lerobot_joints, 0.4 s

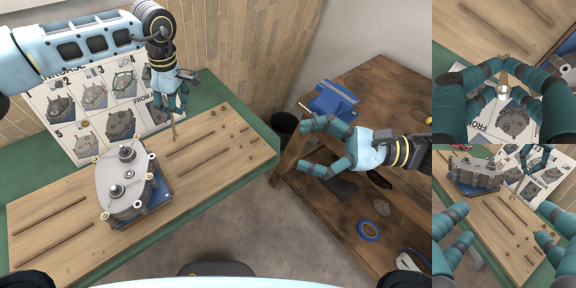R joints 40 104 -64 130 -3 42 140, 365 -191 253, 26 93 -27, 93 -16 34, 70, tips 18 -43 129, 19 43 130, -19 43 129, -19 -43 130. L joints 99 29 -98 83 -81 86 -149, 527 113 206, -1 -2 -100, -93 37 0, 0, tips 18 6 130, 19 -8 130, -19 -16 131, -19 15 131. Torso joints 786. Base. Head 0 55. Camera 126 -2 605, 57 0 -82, 0 -100 0
{"right_j1.pos": 40.1, "right_j2.pos": 103.6, "right_j3.pos": -64.3, "right_j4.pos": 129.7, "right_j5.pos": -3.3, "right_j6.pos": 42.3, "right_j7.pos": 139.5, "right_grip.pos": 62, "right_thumb_x.pos": 18.5, "right_thumb_y.pos": -43.0, "right_thumb_z.pos": 129.3, "right_index_x.pos": 18.6, "right_index_y.pos": 42.9, "right_index_z.pos": 129.6, "right_middle_x.pos": -18.6, "right_middle_y.pos": 43.3, "right_middle_z.pos": 129.5, "right_ring_x.pos": -18.6, "right_ring_y.pos": -42.9, "right_ring_z.pos": 129.6, "left_j1.pos": 98.7, "left_j2.pos": 29.1, "left_j3.pos": -98.0, "left_j4.pos": 82.9, "left_j5.pos": -81.2, "left_j6.pos": 86.5, "left_j7.pos": -148.6, "left_grip.pos": 0, "left_thumb_x.pos": 18.4, "left_thumb_y.pos": 5.6, "left_thumb_z.pos": 130.4, "left_index_x.pos": 18.6, "left_index_y.pos": -7.7, "left_index_z.pos": 130.3, "left_middle_x.pos": -18.6, "left_middle_y.pos": -16.4, "left_middle_z.pos": 131.2, "left_ring_x.pos": -18.6, "left_ring_y.pos": 15.1, "left_ring_z.pos": 131.1, "t1.pos": 786.0, "forward.pos": 0.0, "left.pos": 0.0, "turn_left.pos": 0.0, "pan.pos": 0.0, "tilt.pos": 55.1}

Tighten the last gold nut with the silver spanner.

{"right_j1.pos": 40.1, "right_j2.pos": 103.7, "right_j3.pos": -64.3, "right_j4.pos": 129.8, "right_j5.pos": -3.3, "right_j6.pos": 42.3, "right_j7.pos": 139.5, "right_grip.pos": 62, "right_thumb_x.pos": 18.5, "right_thumb_y.pos": -43.2, "right_thumb_z.pos": 129.9, "right_index_x.pos": 18.6, "right_index_y.pos": 42.9, "right_index_z.pos": 129.7, "right_middle_x.pos": -18.6, "right_middle_y.pos": 42.6, "right_middle_z.pos": 129.8, "right_ring_x.pos": -18.6, "right_ring_y.pos": -42.8, "right_ring_z.pos": 129.6, "left_j1.pos": 98.3, "left_j2.pos": 32.3, "left_j3.pos": -97.5, "left_j4.pos": 84.4, "left_j5.pos": -80.0, "left_j6.pos": 83.2, "left_j7.pos": -121.6, "left_grip.pos": 0, "left_thumb_x.pos": 18.4, "left_thumb_y.pos": 3.6, "left_thumb_z.pos": 129.5, "left_index_x.pos": 18.6, "left_index_y.pos": -3.7, "left_index_z.pos": 128.5, "left_middle_x.pos": -18.6, "left_middle_y.pos": -12.2, "left_middle_z.pos": 129.8, "left_ring_x.pos": -18.6, "left_ring_y.pos": 10.6, "left_ring_z.pos": 129.8, "t1.pos": 785.8, "forward.pos": -0.1, "left.pos": 0.1, "turn_left.pos": 0.0, "pan.pos": 0.1, "tilt.pos": 55.1}
